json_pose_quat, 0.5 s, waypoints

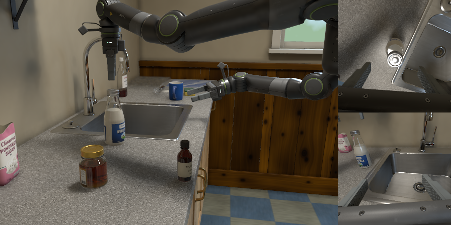R 685 105 129, 48 84 -25, 87 -50 0, 108. L 683 452 244, 0 0 -100, 88 -47 0, 94. Camera -294 897 401, 79 -55 -26, -57 -82 0
{"right": {"position": [0.685, 0.105, 0.129], "rotation": [0.305, -0.685, -0.397, -0.530], "gripper": 0.108}, "left": {"position": [0.683, 0.452, 0.244], "rotation": [0.000, -0.858, -0.513, 0.001], "gripper": 0.094}}

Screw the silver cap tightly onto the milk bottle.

{"right": {"position": [0.686, 0.105, 0.129]}, "left": {"position": [0.682, 0.452, 0.261], "rotation": [0.001, -0.858, -0.513, 0.003], "gripper": 0.110}}
